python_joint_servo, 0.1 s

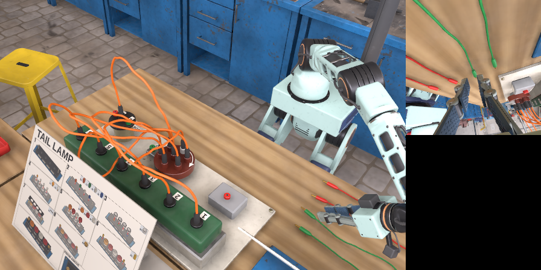R joints -40 65 20 50 -37 110 -24, 447 304 56, -12 -70 -71, 98 -17 0, 20. Torso joints 302. Base. Camera 1144 438 905, -57 -47 -68, -65 76 2
arm.servo_j([-0.692, 1.126, 0.353, 0.867, -0.653, 1.920, -0.414])
arm.gripper.move(0.020)
torso.move(0.302)
base.move(0.000, 0.000, 0.000)

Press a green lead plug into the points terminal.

arm.servo_j([-0.625, 1.073, 0.379, 1.038, -0.665, 1.827, -0.367])
arm.gripper.move(0.018)
torso.move(0.301)
